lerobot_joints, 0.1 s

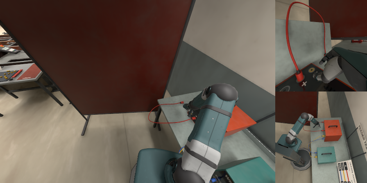R joints 20 51 103 -6 -73, 593 -227 948, 6 -63 -77, 75 53 -38, 20, tips 16 22 124, 15 72 125, 6 44 74. Torso joints 797. Base. Camera 17 189 1749, 67 13 -73, 19 -98 0
{"j1.pos": 20.3, "j2.pos": 51.4, "j3.pos": 102.9, "j4.pos": -6.4, "j5.pos": -72.6, "grip.pos": 21, "thumb_x.pos": 15.7, "thumb_y.pos": 22.3, "thumb_z.pos": 124.0, "index_x.pos": 15.2, "index_y.pos": 71.9, "index_z.pos": 125.3, "middle_x.pos": 6.3, "middle_y.pos": 43.6, "middle_z.pos": 74.1, "t1.pos": 797.0, "forward.pos": 0.0, "left.pos": 0.0, "turn_left.pos": 0.0}

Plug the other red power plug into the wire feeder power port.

{"j1.pos": 17.5, "j2.pos": 54.4, "j3.pos": 97.5, "j4.pos": -10.3, "j5.pos": -65.4, "grip.pos": 21, "thumb_x.pos": 15.5, "thumb_y.pos": 22.3, "thumb_z.pos": 124.0, "index_x.pos": 15.1, "index_y.pos": 71.9, "index_z.pos": 125.3, "middle_x.pos": 6.3, "middle_y.pos": 43.0, "middle_z.pos": 73.9, "t1.pos": 797.0, "forward.pos": -0.1, "left.pos": 0.0, "turn_left.pos": 0.0}
